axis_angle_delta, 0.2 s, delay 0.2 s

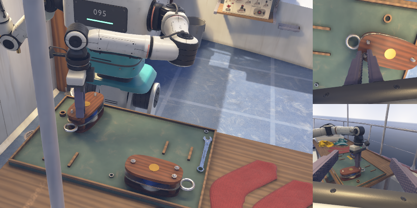R 252 -279 332, 60 80 -7, 79 -60 -7, 128. L 456 60 87, 0 0 -100, -96 -27 0, 12. Base. Camera 1278 471 770, -80 -17 -58, -26 96 8

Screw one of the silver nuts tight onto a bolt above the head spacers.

right position: 0.0 0.0 0.0
left position: 0.0 0.0 -0.2; rotation: 0.01 0.01 -1.00 50.3; gripper: 0.7
